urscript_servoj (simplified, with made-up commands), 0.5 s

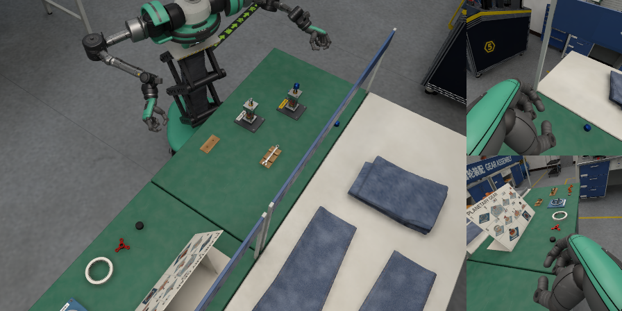R joints 96 95 -90 120 41 -58 127, 532 -441 273, 69 27 -67, 35 -94 -1, 6, tips 17 32 106, 18 62 108, 7 43 74, -9 40 66, -22 39 59. L joints 1 62 20 121 32 -72 104, 526 450 272, 69 -26 -67, -35 -94 0, 7, tips 18 -31 107, 18 -63 108, 6 -43 74, -10 -41 66, -21 -39 60. Torso joints 270. Base. Camera 1504 -751 1574, -45 31 -84, 55 83 2
right: servoj([1.6751, 1.6557, -1.5663, 2.1027, 0.7083, -1.0100, 2.2233])
right: rq_move(238)
right: set_thumb([0.017, 0.032, 0.106])
right: set_index([0.018, 0.062, 0.108])
right: set_middle([0.007, 0.043, 0.074])
right: set_ring([-0.009, 0.040, 0.066])
right: set_little([-0.022, 0.039, 0.059])
left: servoj([0.0100, 1.0783, 0.3546, 2.1135, 0.5635, -1.2650, 1.8110])
left: rq_move(236)
left: set_thumb([0.018, -0.031, 0.107])
left: set_index([0.018, -0.063, 0.108])
left: set_middle([0.006, -0.043, 0.074])
left: set_ring([-0.010, -0.041, 0.066])
left: set_little([-0.021, -0.039, 0.060])
set_torso([0.270])
set_base([0.000, 0.000, 0.0000])

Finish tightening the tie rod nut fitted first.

right: servoj([1.6751, 1.6542, -1.5662, 2.1019, 0.7085, -1.0107, 2.2231])
right: set_index([0.018, 0.063, 0.108])
right: set_middle([0.007, 0.044, 0.074])
right: set_ring([-0.010, 0.040, 0.065])
right: set_little([-0.021, 0.039, 0.058])
left: servoj([0.0109, 1.0787, 0.3533, 2.1120, 0.5634, -1.2641, 1.8111])
left: set_ring([-0.010, -0.041, 0.065])
set_base([-0.002, 0.009, -0.0047])
